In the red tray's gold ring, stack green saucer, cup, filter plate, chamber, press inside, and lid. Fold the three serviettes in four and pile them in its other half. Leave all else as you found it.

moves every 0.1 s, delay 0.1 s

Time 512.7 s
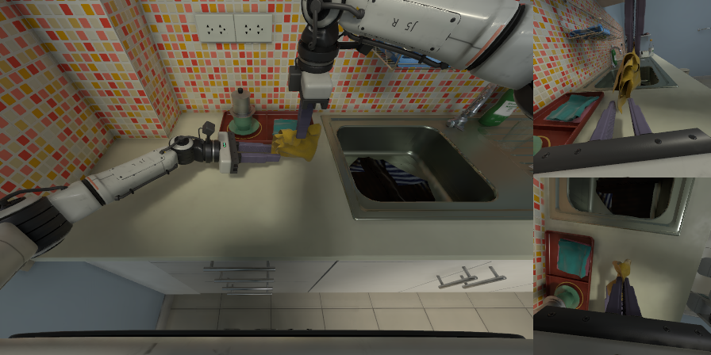C550 R521579353500599512500512401003e581521300 L508603361595523520521500402030e402573286 E500550

hold
L500500500
hold
L500500500500500500494
hold
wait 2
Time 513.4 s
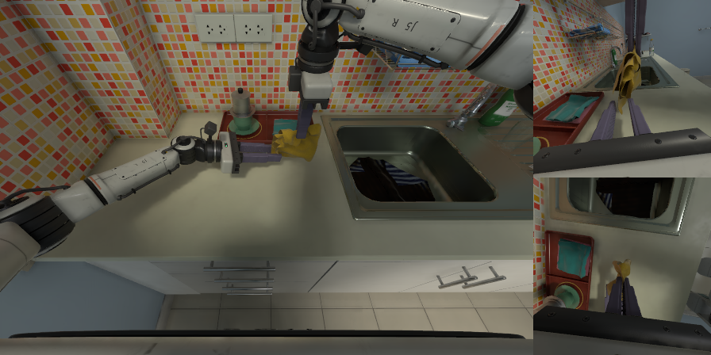C550 R521579353500599512500512401003e581521300 L509603361595524520521500402024e403573287 E500550

L500500500500500500494
hold
L500500500500500500494
hold
L500500500500500500496
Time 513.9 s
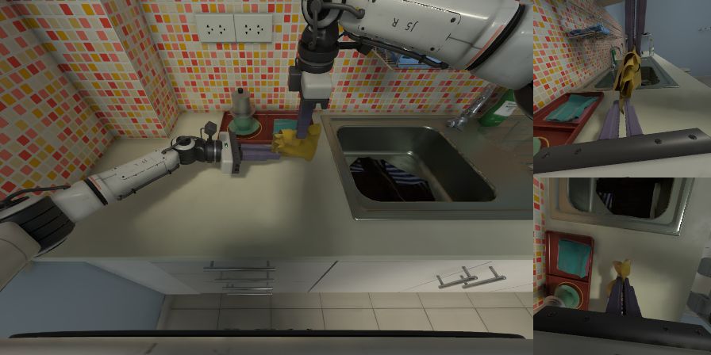C550 R521579353500599512500512401003e581521300 L509603361595524520521500402012e403573287 E500550

hold
L500500500500500500497
hold
hold
hold
